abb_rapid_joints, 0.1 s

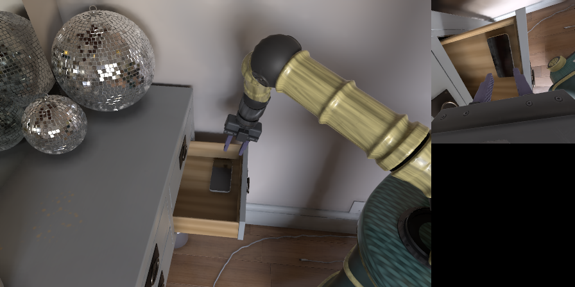R joints 79 71 -34 86 76 43 -20, 9 -582 676, 17 -18 -97, -68 69 -25, 41. Torso joints 610. Camera 563 -13 1410, -48 -57 -67, -78 63 1
MoveAbsJ [78.9,71.3,-34.0,86.2,76.5,43.0,-19.5], vmax, fine, tool0;
g_MoveTo 41.3;
Set_torso [610.4];

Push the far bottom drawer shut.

MoveAbsJ [88.6,67.3,-26.6,94.8,87.4,42.5,-41.1], vmax, fine, tool0;
g_MoveTo 30.2;
